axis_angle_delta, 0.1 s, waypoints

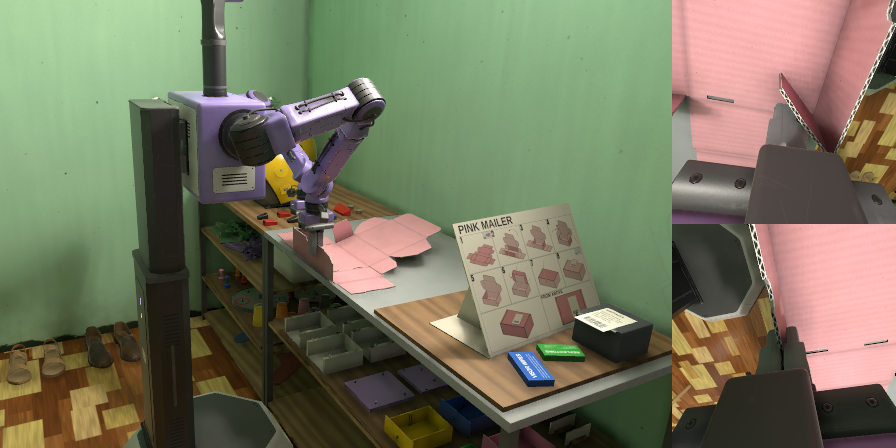R 336 -38 54, 1 0 -100, 100 -1 1, 7. L 381 122 48, 0 -9 -100, -100 0 0, 0. Base. Camera -386 -1506 649, 45 84 -30, 89 -46 4

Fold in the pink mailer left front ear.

right position: 0.0 -0.1 -0.2; rotation: -0.19 0.63 0.75 0.8; gripper: 0.0
left position: -2.0 -2.8 0.0; rotation: -0.99 -0.09 0.10 1.4
base: 0.0 0.0 0.0
